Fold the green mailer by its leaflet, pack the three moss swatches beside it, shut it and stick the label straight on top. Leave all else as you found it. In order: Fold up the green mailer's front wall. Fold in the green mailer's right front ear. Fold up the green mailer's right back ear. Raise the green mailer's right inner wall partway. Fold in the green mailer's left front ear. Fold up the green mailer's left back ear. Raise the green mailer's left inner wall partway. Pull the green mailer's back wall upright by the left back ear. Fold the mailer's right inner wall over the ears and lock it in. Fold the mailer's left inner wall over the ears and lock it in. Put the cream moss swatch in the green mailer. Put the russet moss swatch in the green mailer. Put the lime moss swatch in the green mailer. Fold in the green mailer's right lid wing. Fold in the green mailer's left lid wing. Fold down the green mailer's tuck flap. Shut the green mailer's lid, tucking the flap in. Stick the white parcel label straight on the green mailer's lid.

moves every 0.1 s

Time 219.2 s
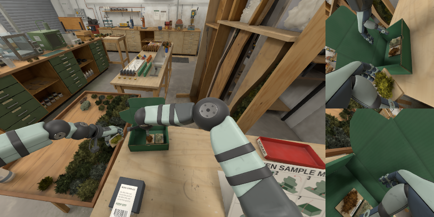C543 R474635349500600500495500600080t513492604i518584606m503587605r490588602e528554299 L432635330500600500433500425068t512501604i517421605m504421605r490421602e376561260 E500543

R536488486501499506500t500508501i500499499m500495500r500496500e550487506 L503498499500499500500
R546484483501499509500t500511501i500496500m500492501r500493500 L512496504497492502500
R546486483500498509500t500512500i500494499m500490500r500490500 L523494510494484504500r499502500
R545487486500498508500t500511500i500496498m500489500r500489500 L528494513495477504500
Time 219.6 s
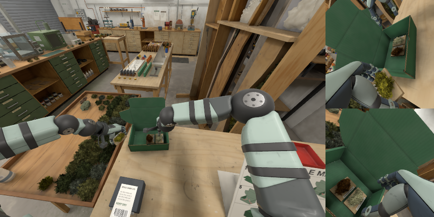C543 R492629343488599501493498600060t513504605i517576607m503578605r490579602e552548301 L437634333497600495446494416068t512501604i517421605m504421605r489421602e380557267 E500543

R544488489500498507500t500504500i500497498m500489500r500489500 L530496514497474503500
R544490493500499507500t500505500i500496499m500495500r500495500 L532498513498474503500
R545491499500500507500i500495500m500495500r500495500e560508483 L536499512500473503500
R546494504500500507500i500495500 L542502510505470500500
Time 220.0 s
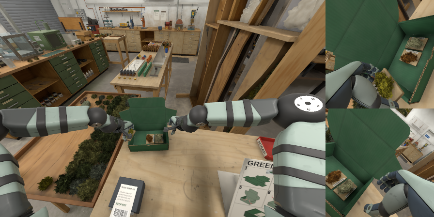C543 R510624341478597501492497600047t513510605i517571605m503569605r490570602e577547294 L451634339495600492482491402068t512501604i517421605m504421605r489421602e398547283 E500543

R548497507500500509500t500499500i500499500m501500500 L544504508510470497500
R548501508500500518500t500504500i500498500m500499500 L530502503508481497500
R546502508501500526500t500501500 L512500499504493498500
R531501505502500520500
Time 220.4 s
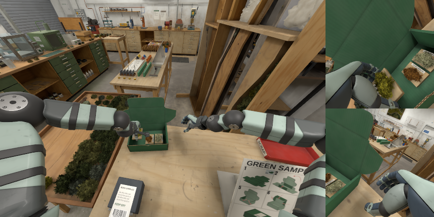C543 R527624345452588502493494600044t513512605i517569605m503568605r490569602e601559280 L460635340499600500505500400068t512501604i517421605m504421605r489421602e413544292 E500543

R512499501i500498500
hold
hold
R499500500 L499500500
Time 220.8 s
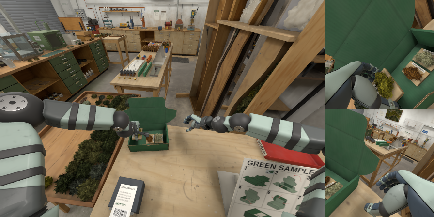C543 R529624345450586503493493600043t513511605i517568605m503568605r490568602e607562276 L460635340500600500505500400068t512501604i517421605m504421605r489421602e414545293 E500543

hold
L501506504
L499520514e502519511
L496533520e504528515
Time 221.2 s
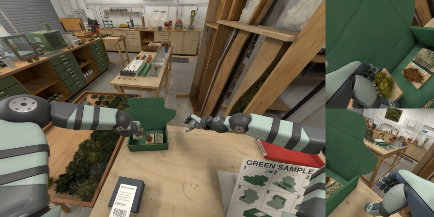C543 R528624346450586503493493600043t513511605i517568605m503568605r490568602e606562277 L460641345500600500504500400068t512501604i517421605m504421605r489421602e413548295 E500543

L496539517e506530515
L497540510e507529513
L499540503e507530512
L499532499501500501500e506525509
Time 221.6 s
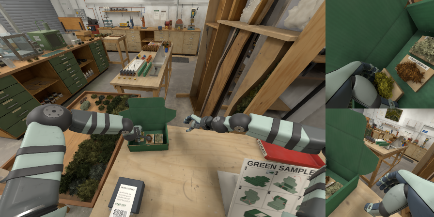C543 R528624345450586503493493600043t513511605i517568605m503568605r490568602e606562276 L460658348500600500504500400068t512501604i517421605m504421605r489421602e416560300 E500543

L499516498
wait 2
L500499498
Lt499486501i501507501m500504500r501503501
L500500499
